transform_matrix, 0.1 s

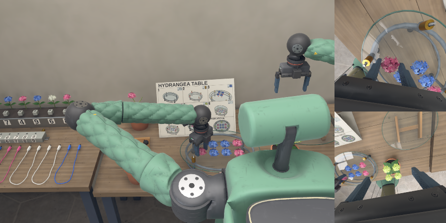R 632 -215 382, 0 0 -100, 0 -100 0, 110. L 553 179 117, 0 0 -100, 68 -73 0, 47. Camera -555 257 1168, 80 5 -59, 1 -100 -7
right matrix: 1.000 0.000 -0.002 0.632 0.000 -1.000 -0.002 -0.215 -0.002 0.002 -1.000 0.382; gripper: 0.110
left matrix: 0.733 0.680 0.001 0.553 0.680 -0.733 0.001 0.179 0.001 0.000 -1.000 0.117; gripper: 0.047

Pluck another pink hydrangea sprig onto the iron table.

right matrix: 1.000 0.000 -0.001 0.631 0.000 -1.000 -0.002 -0.215 -0.001 0.002 -1.000 0.382
left matrix: 0.733 0.680 0.002 0.554 0.680 -0.733 0.002 0.180 0.002 0.000 -1.000 0.107; gripper: 0.044
